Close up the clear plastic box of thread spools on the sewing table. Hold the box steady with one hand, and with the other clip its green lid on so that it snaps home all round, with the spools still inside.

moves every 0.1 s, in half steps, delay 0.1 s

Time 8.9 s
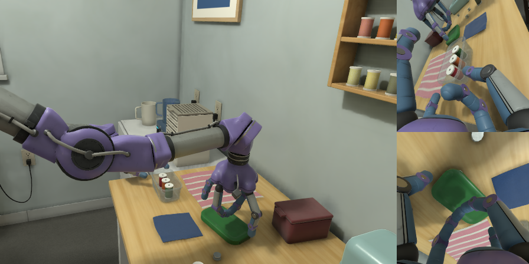C518 R529624437496600505437493577180t500410679i507500667m500609679r493500667 L459623494572531438436496423090t500512679i615500677m500402679r526500613

R494526505 L522516473501500502500
R496520505 L519508481
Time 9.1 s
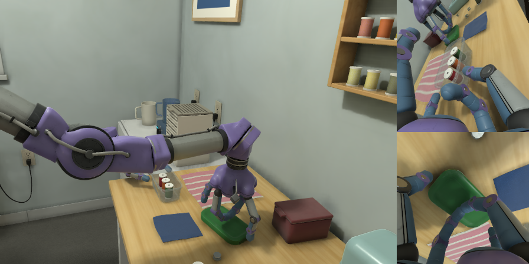C518 R528627438496600505437493578180t500410679i507500667m500609679r493500667 L461625491572531438436496423090t500512679i615500677m500402679r526500613

R497510504 L514506488
L511504492
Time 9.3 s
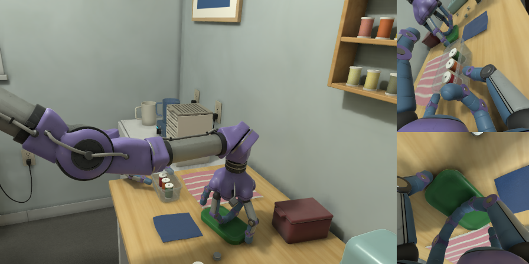C518 R528629438496600506437493578180t500410679i507500667m500609679r493500667 L464626488572531438436496424090t500512679i615500677m500402679r526500613

L509500495
hold
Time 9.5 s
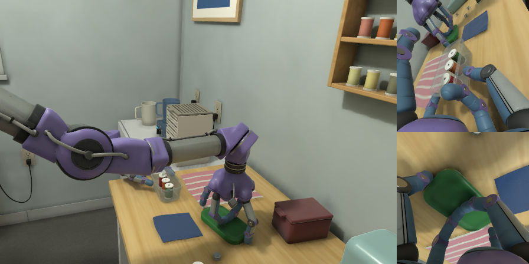C518 R527630439496600506437493578180t500410679i507500667m500609679r493500667 L465627487572531438436496423090t500512679i615500677m500402679r526500613

hold
hold
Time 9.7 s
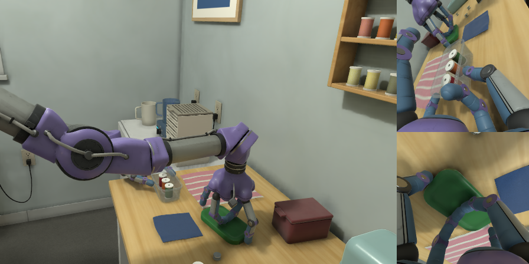C518 R527630439496600506437493578180t500410679i507500667m500609679r493500667 L465626487572531438436496423090t500512679i615500677m500402679r526500613

Rm500494502
Rm500485505
hold
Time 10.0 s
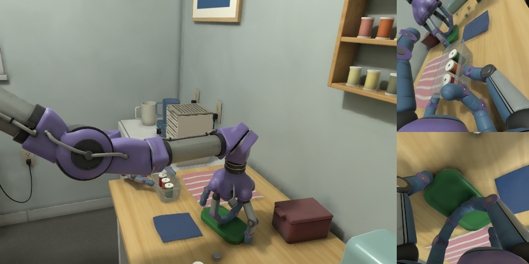C518 R527630439496600506437493578179t500410679i507500667m500609679r493500667 L465626487572531438436496423090t500512679i615500677m500402679r526500613

Rm500488503
hold
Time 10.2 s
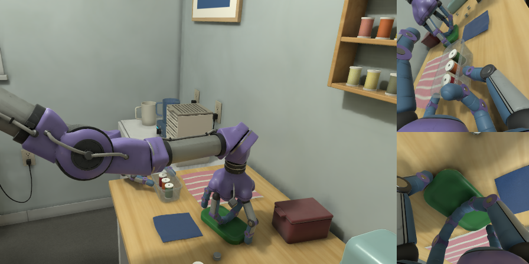C518 R528630439496600506437493578169t500410679i507500667m500598683r493500667 L465626487572531438436496423090t500512679i615500677m500402679r526500613

Rm500496500
Rm500496500
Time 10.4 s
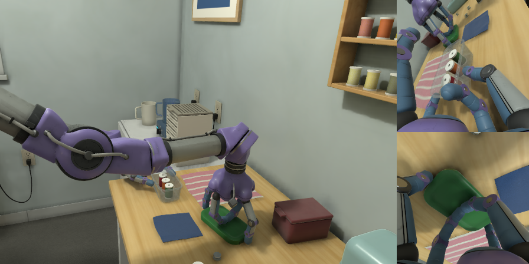C518 R528630439496600506437493578163t500410679i507500667m500592684r493500667 L465626487572531438436496423090t500512679i615500677m500402679r526500613

Rm500496500
Rm500495500
Rt500497500
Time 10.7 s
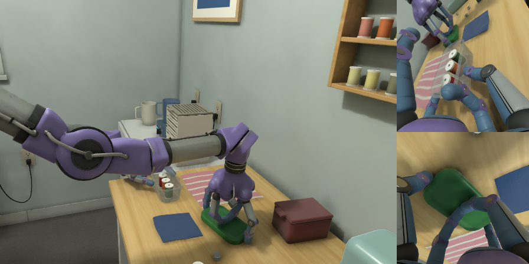C518 R528630439496600506437493578161t500410679i507500667m500590684r493500667 L465626487572531438436496423090t500512679i615500677m500402679r526500613

Rt500494500m500496500
Rt500492499m500496500
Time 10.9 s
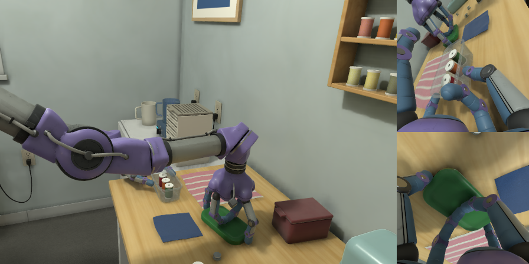C518 R528630439496600506437493578160t500409679i507500667m500589684r493500667 L465626487572531438436496423090t500512679i615500677m500402679r526500613

Rt500496499m500496499
Rt500503500m500496500
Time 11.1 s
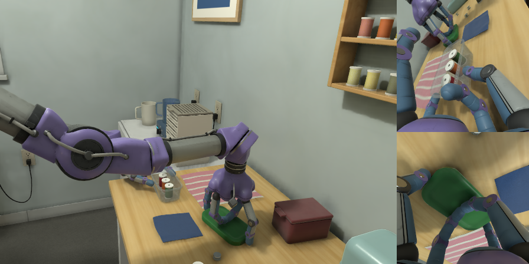C518 R528630439496600506437493578163t500404679i507500667m500586684r493500667 L465626487572531438436496423090t500512679i615500677m500402679r526500613

Rt500507500m500495499
Rt500507501m500495500
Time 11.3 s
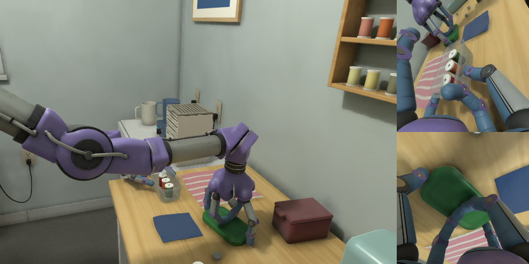C518 R528630439496600506437493578161t500403678i507500667m500584683r493500667 L465626487572531438436496423090t500512679i615500677m500402679r526500613

Rt500507501 Lm500516502
Rm500494500
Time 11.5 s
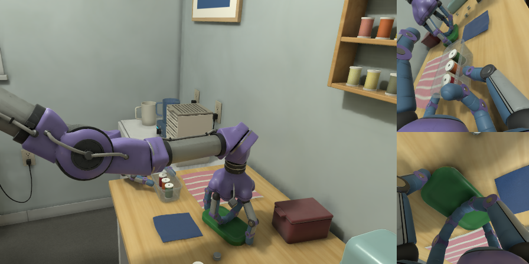C518 R528630439496600506437493578159t500406678i507500667m500584683r493500667 L465626487572531438436496423090t500512679i615500677m500402679r526500613

Rt500505502 Lm500516502
Lm500516501
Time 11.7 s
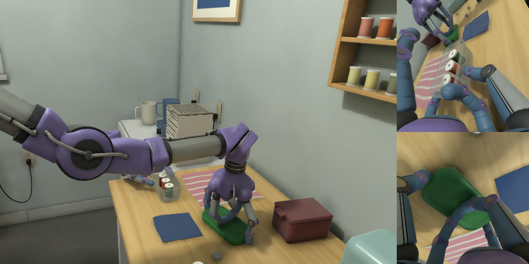C518 R527630439496600506437493578159t500407679i507500667m500585682r493500667 L465626487572531438436496423079t500512679i615500677m500413680r526500613

Rt500503502 Lm500516500
Rt500502501 Lm500516500
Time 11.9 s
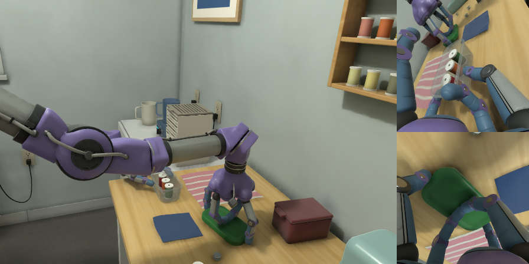C518 R528630439496600506437493578159t500407680i507500667m500585682r493500667 L465626487572531438436496423074t500513679i615500677m500419681r526500613

Lt500497499m500516500
Lt500493497m501515499
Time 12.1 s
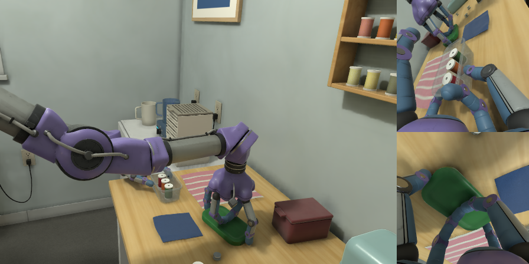C518 R528630439496600506437493578159t500406680i507500667m500585682r493500667 L465626487572531438436496423072t500515680i615500677m500423681r526500613

Lt500490495m501515499
Lt500486492
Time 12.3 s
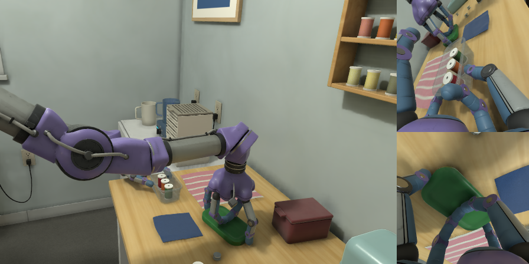C518 R528630439496600506437493578159t500406680i507500667m500585682r493500667 L465626487572531438436496423072t500516681i615500677m500425681r526500613

Lt500483490
hold
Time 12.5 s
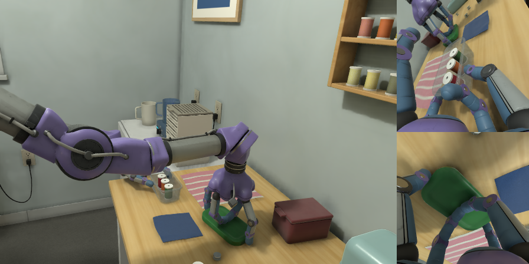C518 R528630439496600505437493578159t500406680i507500667m500585682r493500667 L465626487572531438436496423071t500516681i615500677m500425681r526500613

hold
R498486501
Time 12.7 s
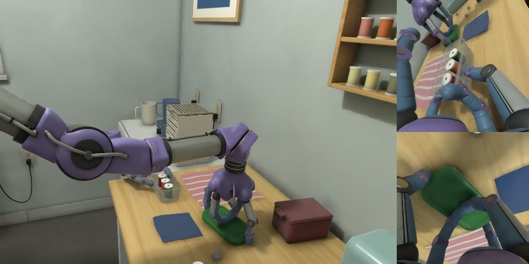C518 R528630439496600505437493578159t500406680i507500667m500585682r493500667 L465627487572531438436496423070t500512678i615500677m500422681r526500613

R496470505 L500502500
R488448515500504500500
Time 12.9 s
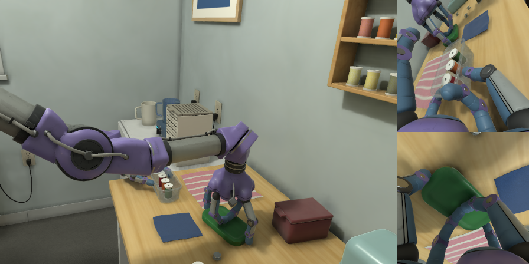C518 R527629439496600506437493578159t500406680i507500667m500584682r493500667 L465627487572531438436496423070t500511678i615500677m500421681r526500613

R475434529500508500500
R456436550498512501500 L500502500
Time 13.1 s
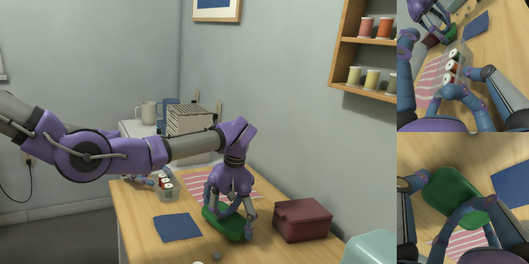C518 R526624440496600506438493578159t500406680i507500667m500584682r493500667 L465627487572531438436496423070t500511678i615500677m501421681r526500613

R440450567496516500500
R431466579496518500500
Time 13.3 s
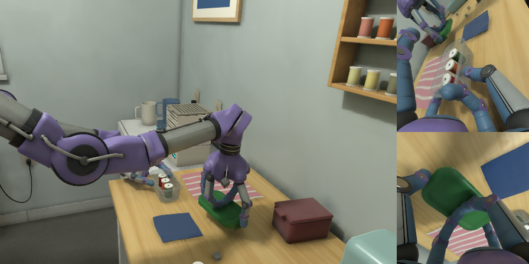C518 R522617444497600506442494581159t500406680i507500667m500584682r493500667 L465627487572531438436496423070t500511678i615500677m501421681r526500613

R426476584497518499500
R424486583497518499500
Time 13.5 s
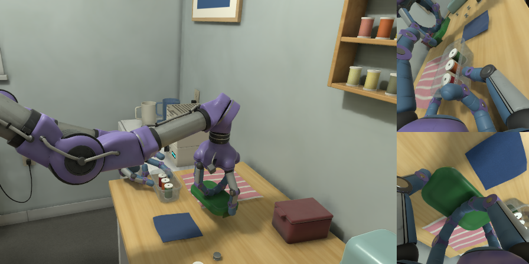C518 R515613453498600504447495585159t500406680i507500667m500584682r493500667 L465627487572531438436496423070t500511678i615500677m501421681r526500613

R421492582496518500500
R421498577496516502500
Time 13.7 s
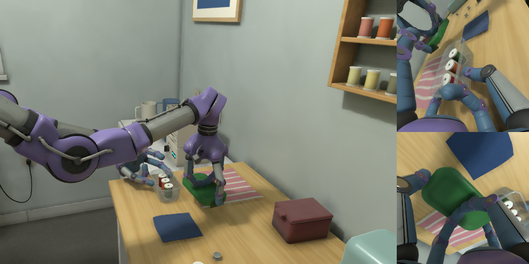C518 R507611461499600504453497588159t500406680i507500667m500584682r493500667 L465627487572531438436496423070t500511678i615500677m501421681r526500613

R422504575498512501500
R431508563500508500500
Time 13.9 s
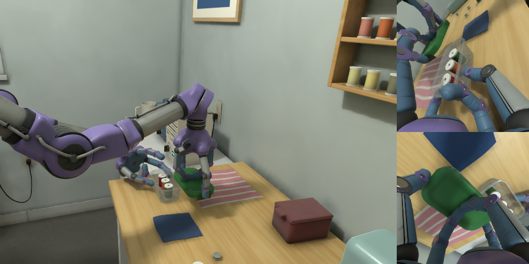C518 R499611469499600502459498591159t500406680i507500667m500584682r493500667 L465627487572531438436496423070t500511678i615500677m501421681r526500613

R445508549
R461504534
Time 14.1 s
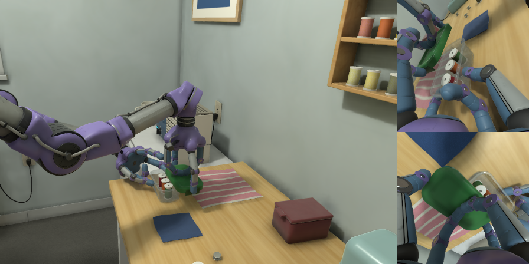C518 R491612476499600502462498592159t500406680i507500667m500584682r493500667 L465627487572531438436496423070t500511678i615500677m501421681r526500613

R474504523
R488502511
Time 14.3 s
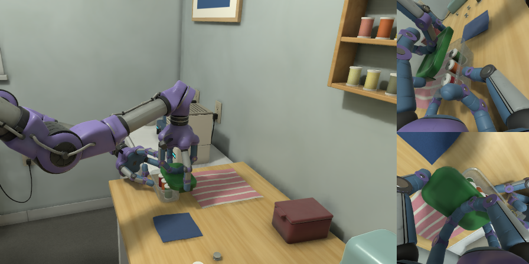C518 R487612480500600502462498592159t500406680i507500667m500584682r493500667 L465627487572531438436496423070t500511678i615500677m501421681r526500613

hold
R500500500
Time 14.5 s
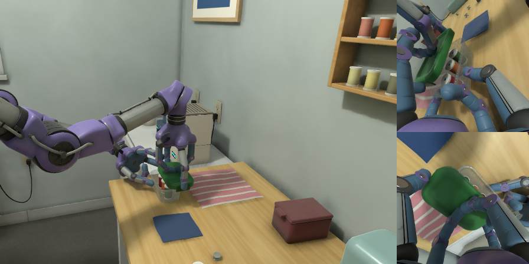C518 R485612482499600502462498592159t500406680i507500667m500584682r493500667 L465627487572531438436496423070t500511678i615500677m501421681r526500613

hold
hold
R489500506498500501500
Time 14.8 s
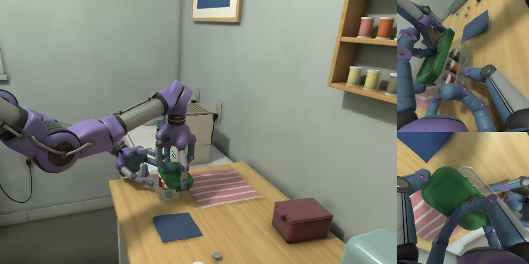C518 R485612482499600502462498592159t500406680i507500667m500584682r493500667 L465627487572531438436496423070t500511678i615500677m501421681r526500613

R480502513496500502500
R471502518494500501500
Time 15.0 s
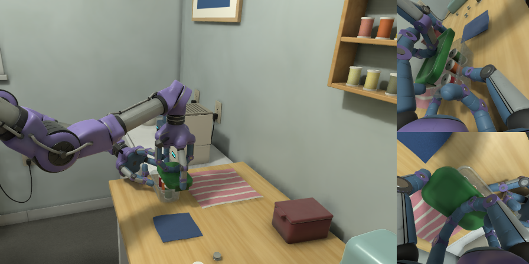C518 R483612482499600501462498592159t500406680i507500667m500584682r493500667 L465627487572531438436496423070t500511678i615500677m501421681r526500613

R470502516492500502500
R473506514493500504500
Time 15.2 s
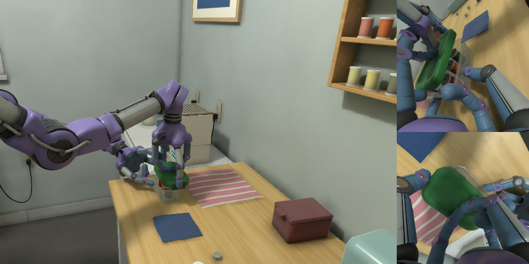C518 R480613484498600499462500592159t500406680i507500667m500584682r493500667 L465627487572531438436496423070t500511678i615500677m501421681r526500613

R481512510495500503500
R488518504
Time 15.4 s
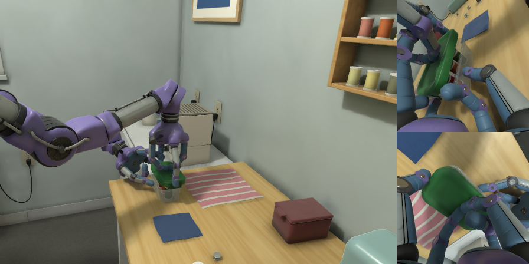C518 R478613485497600497462502592159t500406680i507500667m500584682r493500667 L465627487572531438436496423070t500511678i615500677m501421681r526500613

R494518501498502501500
R498512496
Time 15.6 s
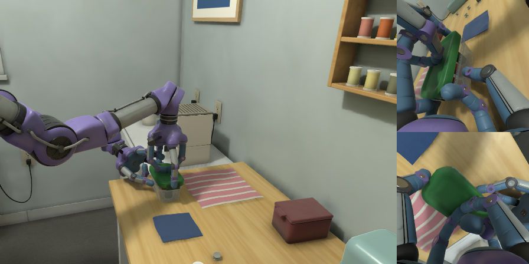C518 R477615485497600496462503592159t500406680i507500667m500584682r493500667 L465627487572531438436496423070t500511678i615500677m501421681r526500613

R499504494500500500500
R498502492
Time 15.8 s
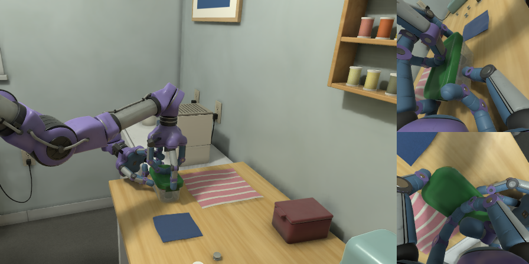C518 R476616485497600495463503593159t500406680i507500667m500584682r493500667 L465627487572531438436496423070t500511678i615500677m501421681r526500613

R498502496
R499504498503500496500
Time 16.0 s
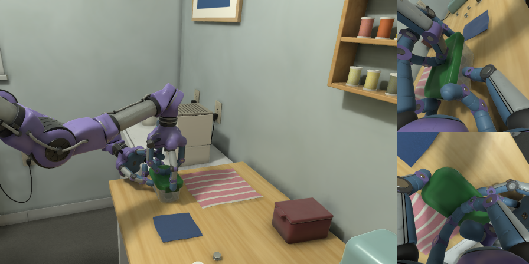C518 R476616484497600495462503593159t500406680i507500667m499585682r493500667 L465627487572531438436496423070t500511678i615500677m501421681r526500613

R499506498504500495500t500504498
R499506498504500495500t500503497
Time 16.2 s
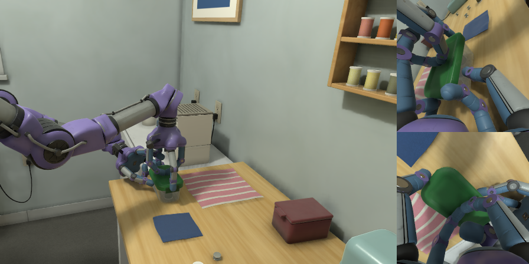C518 R476617484498600497463502593159t500406680i507500667m499585682r493500667 L465627487572531438436496423070t500511678i615500677m501421681r526500613

R500506500504500495500t500503497
R501506502505500497500t500502498
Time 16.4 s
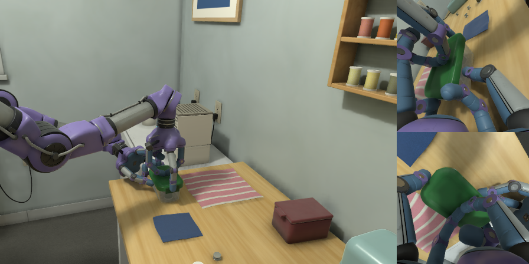C518 R476618484500600498463501593159t500406677i507500667m499585682r493500667 L465627487572531438436496423070t500511678i615500677m501421681r526500613

R501506502t500501501
R500506500t500503504
